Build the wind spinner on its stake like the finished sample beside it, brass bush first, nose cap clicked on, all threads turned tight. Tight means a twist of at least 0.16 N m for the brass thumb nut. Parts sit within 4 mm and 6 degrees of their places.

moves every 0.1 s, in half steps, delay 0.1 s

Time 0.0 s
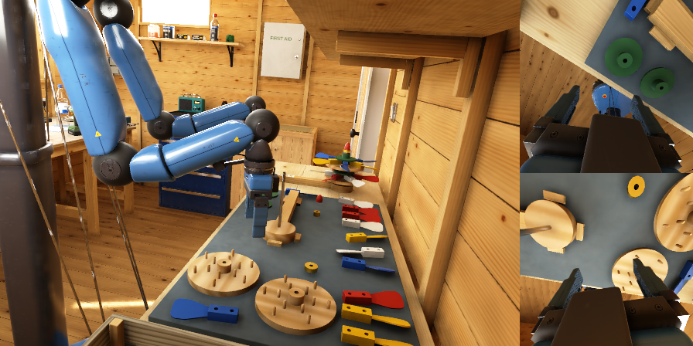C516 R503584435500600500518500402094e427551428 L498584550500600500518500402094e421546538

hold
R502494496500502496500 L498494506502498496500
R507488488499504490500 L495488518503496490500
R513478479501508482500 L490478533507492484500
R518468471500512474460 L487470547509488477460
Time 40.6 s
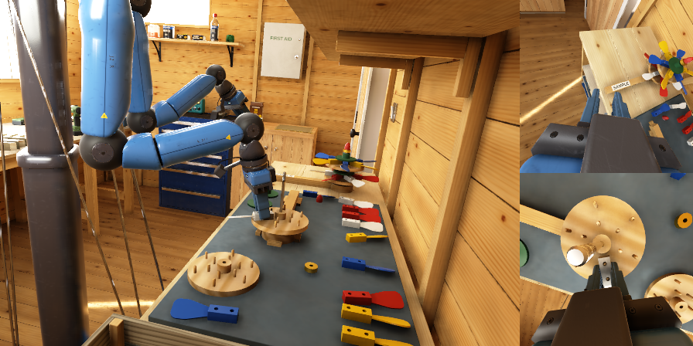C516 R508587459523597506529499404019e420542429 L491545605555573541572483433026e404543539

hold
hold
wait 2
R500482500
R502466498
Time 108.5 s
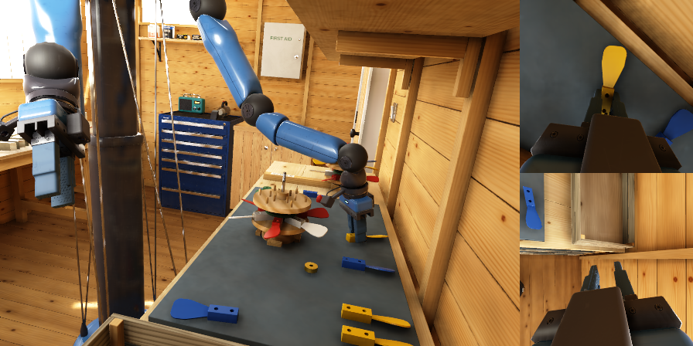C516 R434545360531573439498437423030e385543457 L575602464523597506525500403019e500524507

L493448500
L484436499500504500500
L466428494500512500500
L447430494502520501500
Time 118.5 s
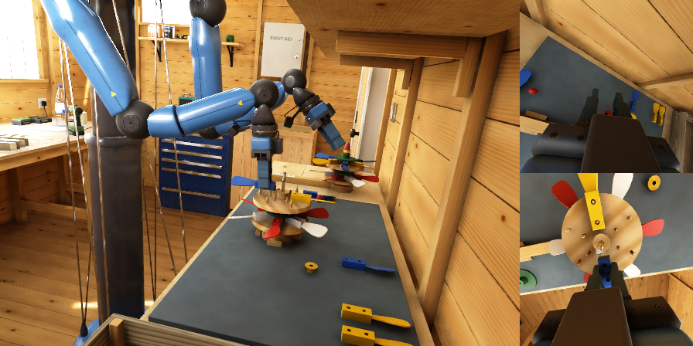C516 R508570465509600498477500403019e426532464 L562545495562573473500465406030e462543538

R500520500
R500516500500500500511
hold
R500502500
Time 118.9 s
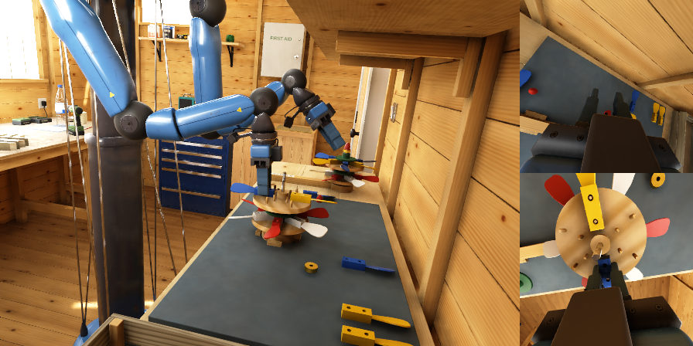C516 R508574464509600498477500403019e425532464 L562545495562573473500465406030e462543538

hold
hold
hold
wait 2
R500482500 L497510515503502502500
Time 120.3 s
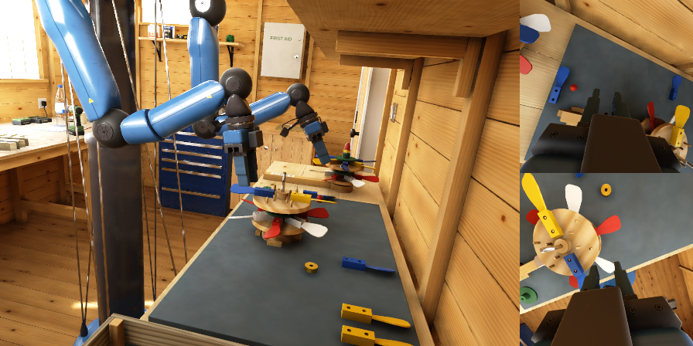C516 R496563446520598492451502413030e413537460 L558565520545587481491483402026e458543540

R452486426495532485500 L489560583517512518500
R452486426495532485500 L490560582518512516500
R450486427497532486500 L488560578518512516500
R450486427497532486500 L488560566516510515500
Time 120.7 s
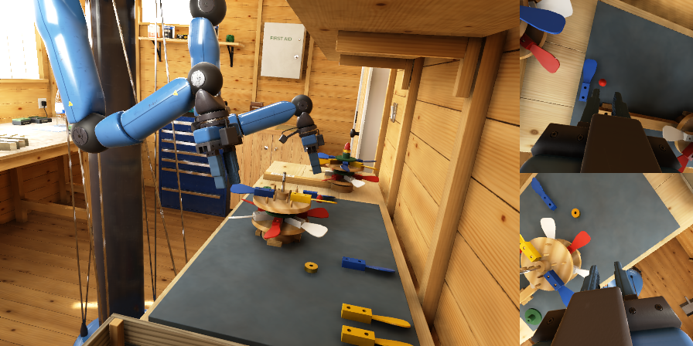C516 R485560430528594483432507427030e401541458 L556578539531594488483493402026e460543541

R448486426495532485500 L492556552512508510500
R448486426495532485500 L495544533508504505500
R448486426495532485500 L497532515
R446484425495532485500 L500518504502500501500
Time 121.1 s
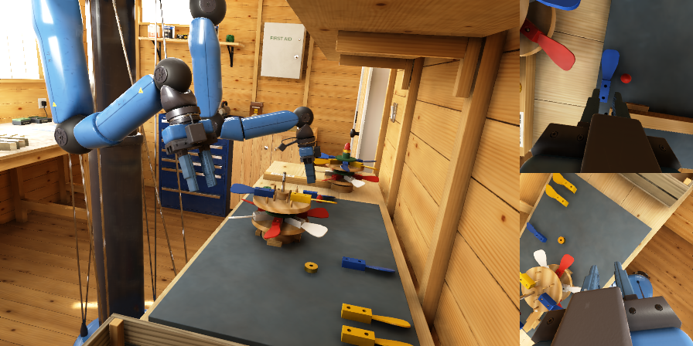C516 R474556414534590473417515446030e392542458 L554590548524597494478499402026e461543541

R448484426497530486500
R449484424497530486500
R446486425495532485500
R446484425495532485500 L500500500
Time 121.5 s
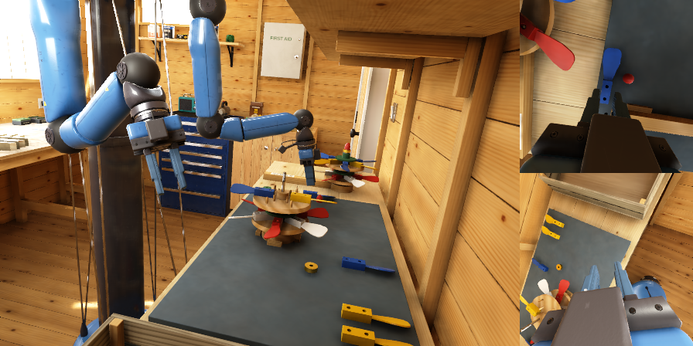C516 R462553397536586463409524466030e386543460 L554591549524597494478500402026e461543542

R445484426495532485500
R443486425496532483500
R443484425496532483500
R443484425495532485500
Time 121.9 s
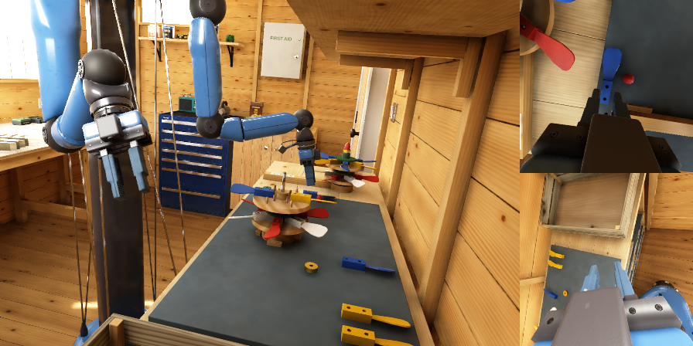C516 R450550380536580452407535488030e383543461 L554591549524597495478500402026e461543541

R445484426495532485500
R449486431497528486500
R454488442498524489500
R466490457498520492500
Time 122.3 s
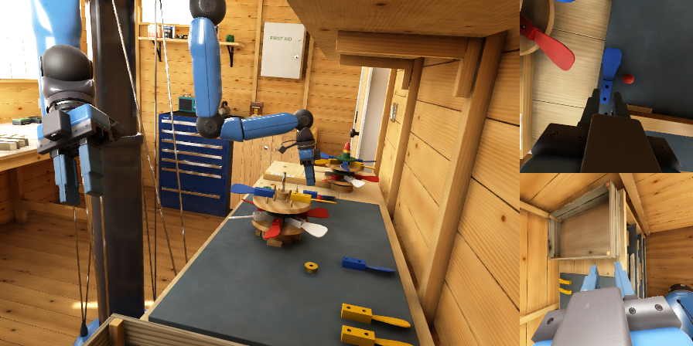C516 R438547365533575443411545507030e384543459 L554591549524597495478500402026e461543541

R476492470497514493500
R488496485
hold
R500500500500502500500
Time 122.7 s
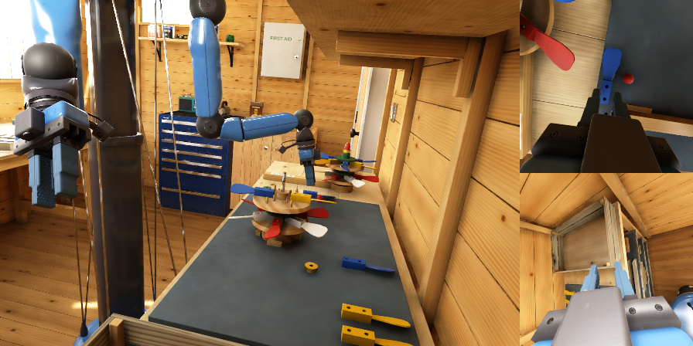C516 R434545359531573439414549514030e385543457 L554591549524597495478500402026e461543541

hold
hold
L498514499
L497528501
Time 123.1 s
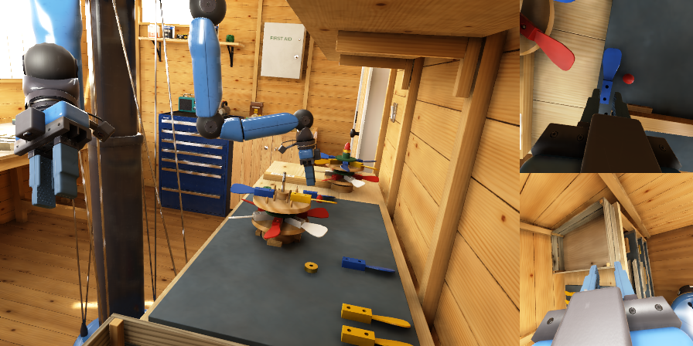C516 R434545359531573439414549515030e385543457 L554592549524597495478500402026e461543541

L497536501
L498538499500498500474
L498532499
L500522500
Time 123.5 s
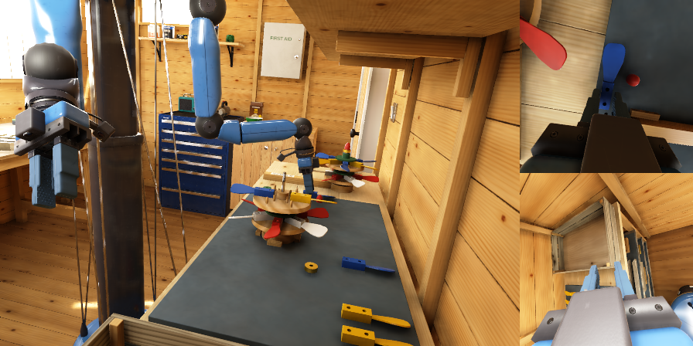C516 R434545359531573439414549515030e385543457 L554600549524597495479500402025e461543541

hold
L500510500
hold
hold
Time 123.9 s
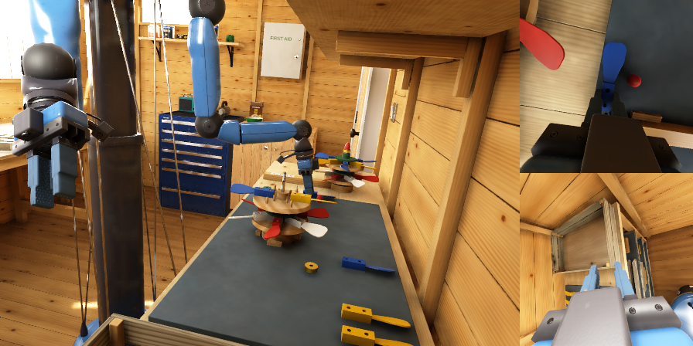C516 R433546359531573439414549515030e385543457 L554600549524597495479500402019e461543541

L500492500
L499472497500502500500
L500446481501506498500
L496434459501512498500
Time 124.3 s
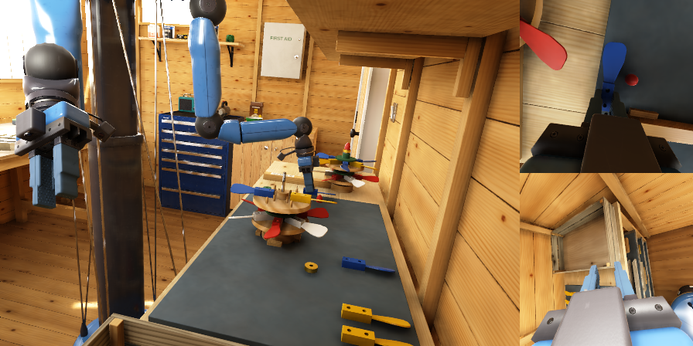C516 R434545359531573439414549515030e385543457 L554596548524597495478500402019e460543541

L492438435499520497500
L489448414497526498500
L488456404498528499500
L486460403498528499500
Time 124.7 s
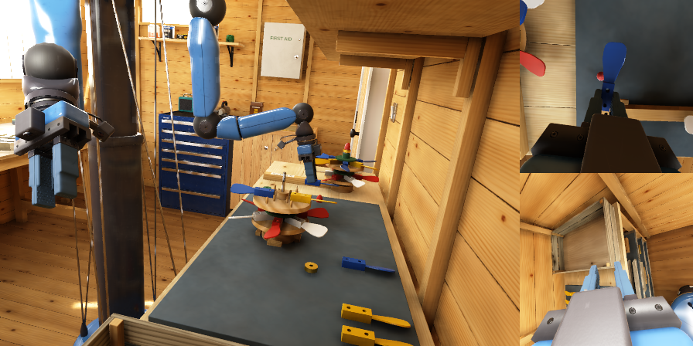C516 R433545359531573439414549515030e385543457 L552583532525596491463500407019e459543541

L486460400497528498500
L484462399497528498500
L483464401498528499500
L483462401498528499500
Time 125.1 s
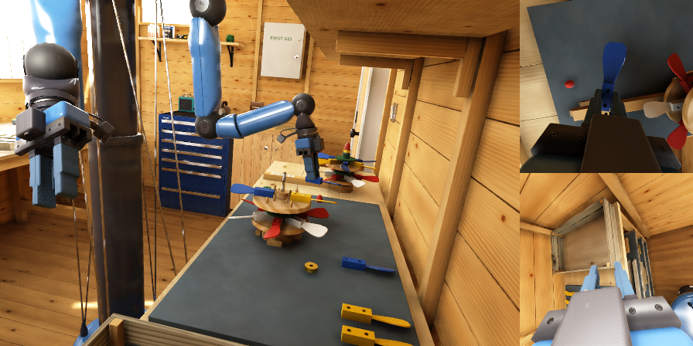C516 R434545359531573439414549515030e385543457 L548575510523596485444501417019e461543540

L483462401498530499500
L481466400498530499500
L479470400498528499500
L480472399498528499500
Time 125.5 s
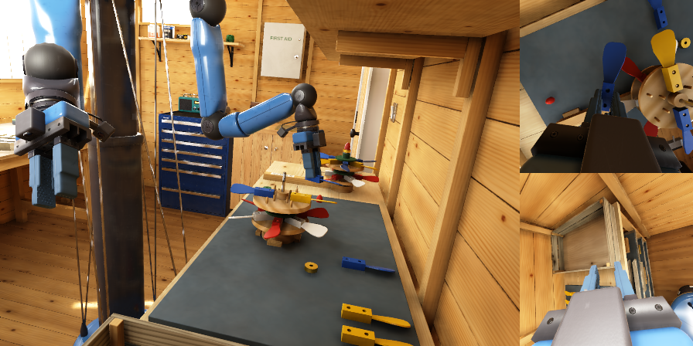C516 R434545359531573439414549515030e385543457 L544567488521596480427501432019e466542536

L477480399500530500500
L472486399502530501500
L463490402502530501500
L451492409502532504500
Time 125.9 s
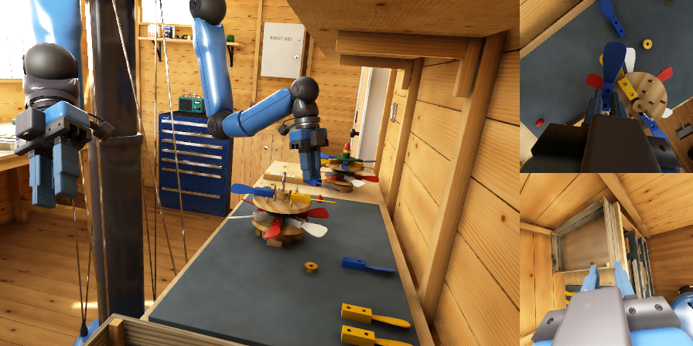C516 R434545359531573439414549515030e385543457 L538563466516596477414502450019e473540527

L441494429502530504500
L435494449502526504500
R499498502 L450506470502518504500
L473516487501510503500
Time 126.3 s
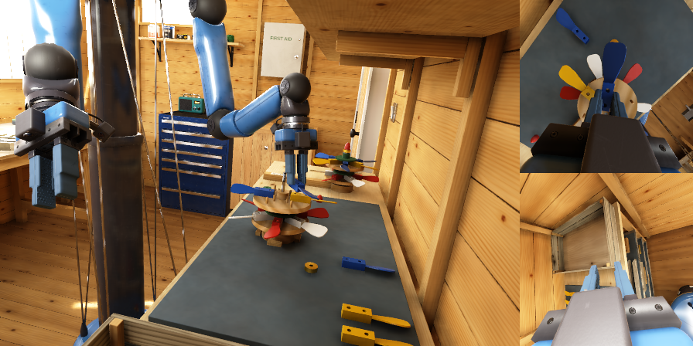C516 R434546359531573439414549515030e385543457 L526562451508597477405501469019e474539521

L489514498
L497506501
hold
hold
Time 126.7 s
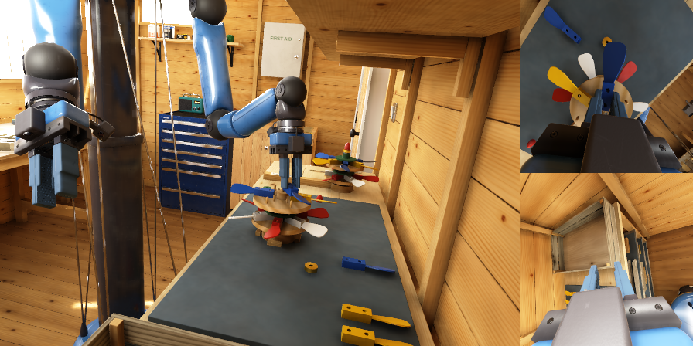C516 R434545359531573439414549515030e385543457 L523565451507597476404500471019e472539521

L500512500
L500524500503500499500
L502526501
L500524500
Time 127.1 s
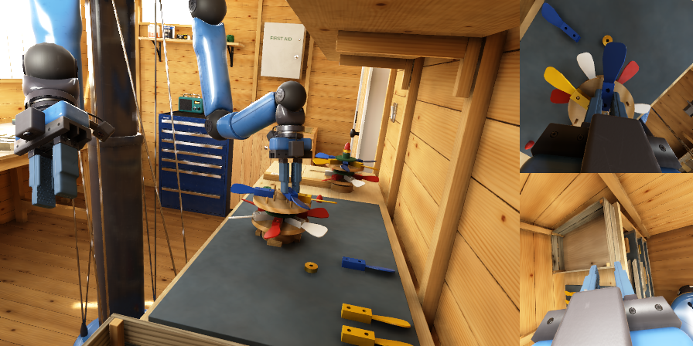C516 R433545359531573439414549515030e385543457 L523568450507597478404500471019e472539521

L500520500
L499516502500500500511
hold
L500502500
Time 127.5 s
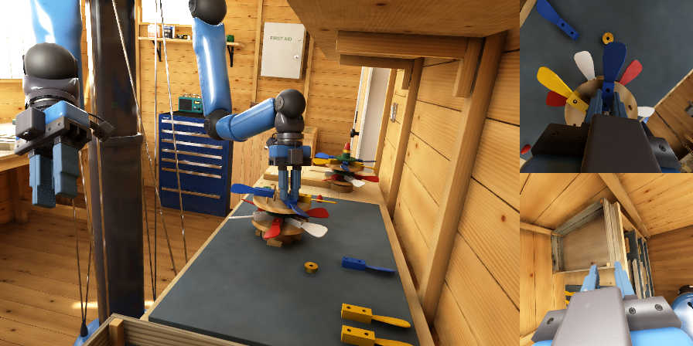C516 R434545359531573439414549515030e385543457 L523572451507597478404500471019e471540522

hold
hold
hold
L500482500
L502464504498498499500
